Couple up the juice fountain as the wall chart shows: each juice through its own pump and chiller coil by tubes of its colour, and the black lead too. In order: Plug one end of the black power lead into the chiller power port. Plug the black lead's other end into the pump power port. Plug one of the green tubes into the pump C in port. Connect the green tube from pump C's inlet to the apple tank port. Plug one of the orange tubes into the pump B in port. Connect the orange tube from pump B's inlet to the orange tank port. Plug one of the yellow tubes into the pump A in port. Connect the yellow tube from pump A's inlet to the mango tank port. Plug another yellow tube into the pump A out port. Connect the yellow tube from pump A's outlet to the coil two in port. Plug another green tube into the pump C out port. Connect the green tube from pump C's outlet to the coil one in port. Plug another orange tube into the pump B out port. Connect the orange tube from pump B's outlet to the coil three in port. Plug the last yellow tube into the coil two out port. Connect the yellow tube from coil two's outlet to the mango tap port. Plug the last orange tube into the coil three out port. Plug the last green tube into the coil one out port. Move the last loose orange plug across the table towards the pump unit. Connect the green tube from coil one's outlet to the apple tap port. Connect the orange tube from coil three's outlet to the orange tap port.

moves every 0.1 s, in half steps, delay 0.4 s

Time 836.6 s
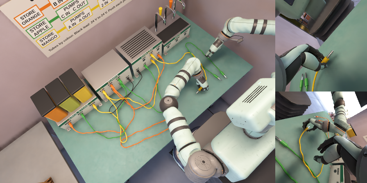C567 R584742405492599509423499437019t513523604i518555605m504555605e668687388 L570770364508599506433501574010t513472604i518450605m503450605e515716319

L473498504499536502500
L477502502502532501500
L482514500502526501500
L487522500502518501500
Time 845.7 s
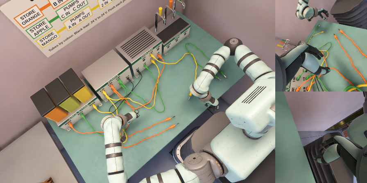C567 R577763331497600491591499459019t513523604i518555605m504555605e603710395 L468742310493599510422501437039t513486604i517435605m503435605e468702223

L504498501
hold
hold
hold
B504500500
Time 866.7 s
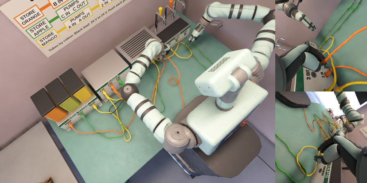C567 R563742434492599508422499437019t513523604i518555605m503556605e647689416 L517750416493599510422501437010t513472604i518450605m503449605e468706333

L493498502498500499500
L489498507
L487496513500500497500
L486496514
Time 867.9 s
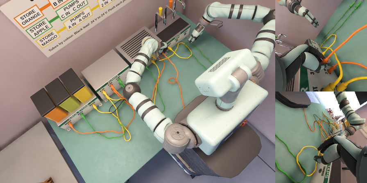C567 R563742433492599509422499437019t513523604i518555605m503556605e647689416 L513750420495600508422501437010t514472604i518450605m503450605e471707335

L485498511t505462476i497526486
L484498513t505461475i496527485m500514493
L483498514
L480498517t503462476
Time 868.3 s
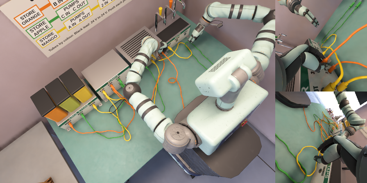C567 R563742433492599509422499437019t513523604i518555605m503556605e647689416 L513750420495600509422502437010t514472604i518450605m503450605e471707336

L479500519
hold
hold
hold
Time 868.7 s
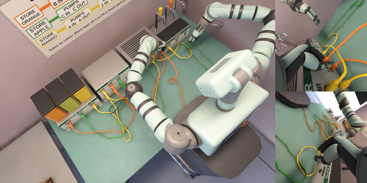C567 R563741433492599509422499437019t513523604i518555605m503556605e647689416 L511749423495600508422502437008t517470604i518450605m502450604e473708337

hold
L493502502t499478490i499514494m502506497
L496502499t501500500i500501500m500501500
Lt500501500i500499500m500499500
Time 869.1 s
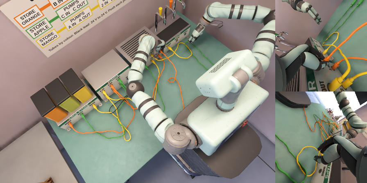C567 R563741433492599509422499437019t513523604i518555605m503556605e647689416 L510749424495600509422502438007t520470604i518451605m501451604e475708338

Lt500501500i500499500m499499500
Lt499501500i500498500m499498500
L497500497t499501499i500497499m499497500
L499500494t496505500i500495500m500493501
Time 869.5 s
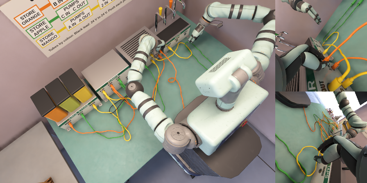C567 R563742433492599509422499437019t513523604i518555605m503556605e647689416 L510749424495599509422502437010t521473604i518449605m502451604e474708338

L506498489500500503500t494504500m501492502
L512498486i500498501m501492502
L517496483502500501500t496501500m502498501
L514496483m501501500
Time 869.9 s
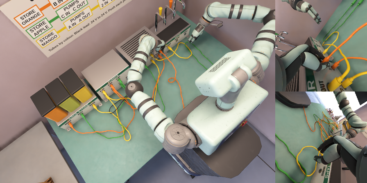C567 R563742433492599509422499437019t513523604i518555605m503556605e647689416 L510750424495599509422502437014t520474604i518447605m502449603e474708338

L512496486m501503500
L508498491502500501500
hold
L500496497
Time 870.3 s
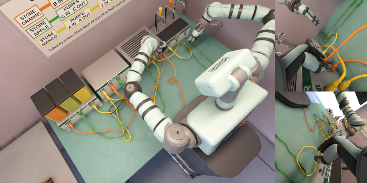C567 R562742434492599508422499437019t513523604i518555605m503556605e647689416 L512750422493599509422501437023t514478604i518444606m503441605e472707336

hold
Lt499498501i500504500m500503500
L498496496501498498500t499496501i500506500m500505500
Li500507500m500505500
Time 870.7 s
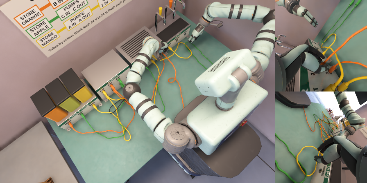C567 R563742433492599508422499437019t513523604i518555605m503556605e647689416 L514750421493599510422501437022t513478604i518444606m504444605e471707335

L498498496t500494500i500507500m500505500
Lt500493500i500507500m500505500
Lt500493499i500507499m500501499
Lt500497499i500504499m500502499
Lt502480492i499514494m500508496
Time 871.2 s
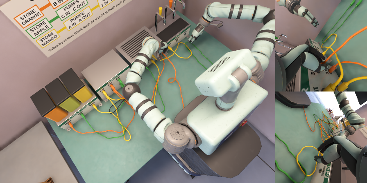C567 R563742433492599508422499437019t513523604i518555605m503556605e647689416 L513750420493599511423502436014t513475605i518449606m504448605e471707335

Lt504466482i498523488m500514494
L497496500t506458472i496529482m501517492
L493496505
L488496508
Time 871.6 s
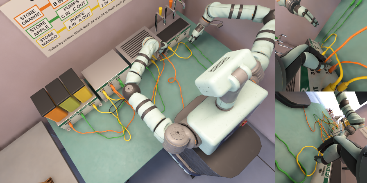C567 R563742433492599508422499437019t513523604i518555605m503556605e647689416 L513750420493599511423502436007t513472605i518454606m504450605e470707335

L484496513
L483498514t506458473i496530482
L484498513500498500500t506458472m504516491
hold
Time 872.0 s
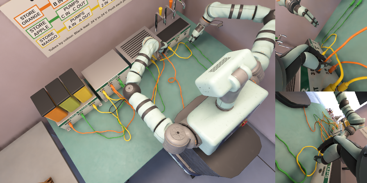C567 R563742433492599509422499437019t513523604i518555605m503556605e647689416 L513750421493599511423502437003t513470604i518456606m501452605e471708335

hold
hold
R504500508 L488498505t504461476i496527484m503514493
R516500516 L490498502t501477489i498512493m503506496
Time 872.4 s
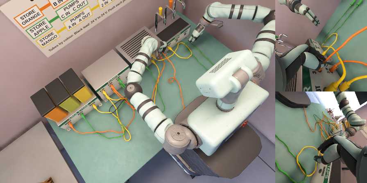C567 R563741433492599509422499437019t513523604i518555605m503556605e647689416 L513749422494599510422502437003t514470605i519456606m501453605e473708336

R529498527 Lt499498498i499493499m501497499
R545498537 Lt498507500i500489500m500493500
R558498546 Lt496509500i500490499m500493500
R566496552 L498496499t494509500i500492499m501494500e499490502
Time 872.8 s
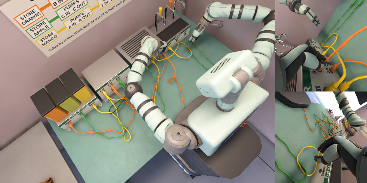C567 R563741433492599509422499437019t513523604i518555605m503556605e647689416 L513749422494599510422502437003t515470605i519456606m501453605e472708336

R563496547 L505486494i500498500m500498500
R553496539 L510472491t499500500
R535496527501498498500e504520501 L530468483m500501500
R521498515e504524501 L555470475500502500500t501498500m500501500
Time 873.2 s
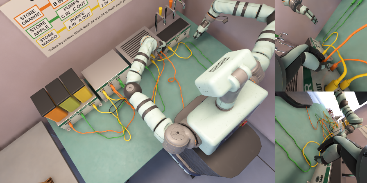C567 R571742441492599508422499437019t513523604i518555605m503556605e651688413 L511750422494599510423502436013t517473604i518448606m503447605e472708336

R512498505e503512500 L578484471t501499500
L594498471498502499500
L600504471
L601504469498502499500
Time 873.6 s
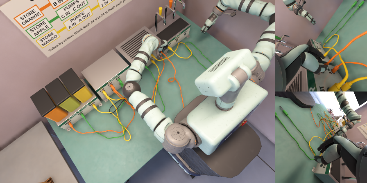C567 R584741451491599508423499437019t513523604i518555605m503556605e653689412 L513746422493599510423502436022t512478604i518444605m503444605e471704336

L599506468498504499500
L599504468
L598504470
L598504470500502497500
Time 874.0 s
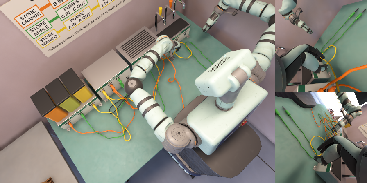C567 R586742453492599508423499436019t513523604i518555605m503556605e653690412 L534744415494599510422501437020t513477604i518444605m503444605e475700339

L599506468500504497500
L598506470
L594516471500502500500
L584532474e564508517
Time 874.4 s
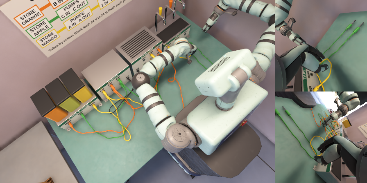C567 R586742452492599508423499436019t513523604i518555605m503556605e653690412 L557746409494599509421501438020t513477604i518444605m503444605e485698345

L552554484e546502510
L519570493e529498506
L501558496e512506502
L497534497e503514500
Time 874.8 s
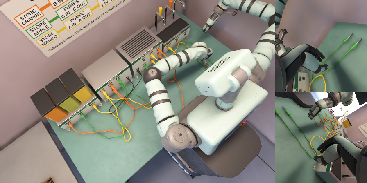C567 R586742452492599509423499436019t513523604i518555605m503556605e653690412 L579749403495599509420501440020t513477604i518444605m503444605e498698350

R500496497 L500514497e501510498
Le498504499
hold
hold
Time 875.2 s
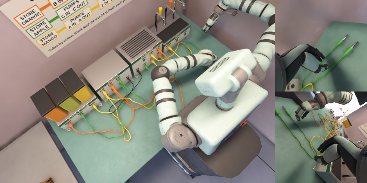C567 R586742452492599508423499436019t513523604i518555605m503556605e653690412 L586761401495599509420501440020t513477604i518444605m503444605e506699352

B499500500
B490500500
B476501500
L505494491 B465501500
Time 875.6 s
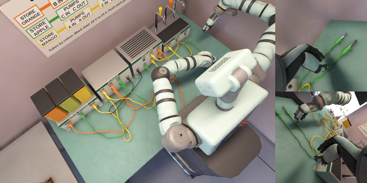C567 R586742452492599508423499436019t513523604i518555605m503556605e653690412 L586765401495599509420501440020t513477604i518444605m503444605e506700352

B463501500
B471501500
R493502505500500500500 L495502503498500499500 B486500500
L490504509
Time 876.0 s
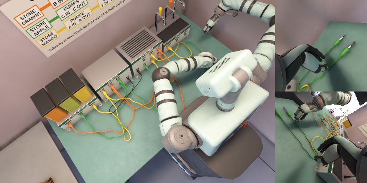C567 R588743450492599508423499436019t513523604i518555605m503556605e657690408 L588765398495600508420501440020t513477604i518444605m503444605e509700348

hold
hold
hold
hold
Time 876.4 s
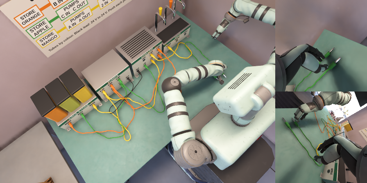C567 R598741437491599509423499436019t513523604i518555605m503556605e664690399 L598764386495599509420501440020t513477604i518444605m503444605e517700338

hold
hold
hold
L500496497
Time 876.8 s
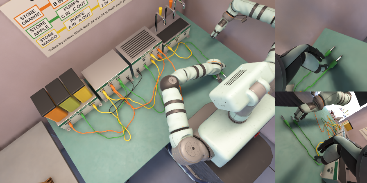C567 R596742439492599509423499436019t513523604i518555605m503556605e664690399 L597765388495600508420501440020t513477604i518444605m503444605e517700338

L501498496
L499508494
L499518494
L499532494502502501500
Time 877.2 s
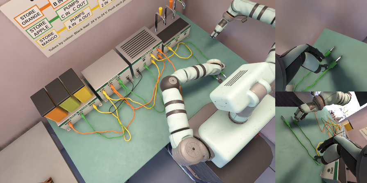C567 R596742440492599509423499436019t513523604i518555605m503556605e664690399 L596765388495600508420501440020t513477604i518444605m503444605e517700338

L498542496
L501534496
L501522496
hold
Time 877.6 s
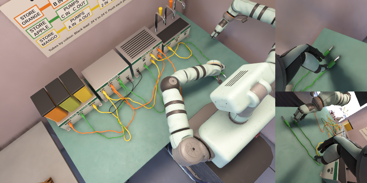C567 R596742439492599509423499436019t513523604i518555605m503556605e664690399 L597767387495600508420501440020t513477604i518444605m503444605e517702338

L500500497
hold
hold
Lt500496500i500505500m500505500
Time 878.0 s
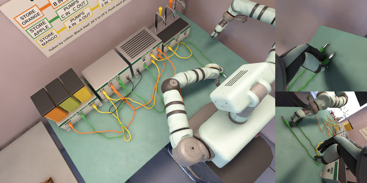C567 R596742439492599509423499436019t513523604i518555605m503556605e664690399 L597775387495599509419501441020t513477604i518444605m503444605e518707338

hold
Li500506500m500505500
Lt500497500i500507499m500505500
Lt500502500i500507499m501500500
Lt500499500i500502500m500501500
Lt501492498i499504499m500502499
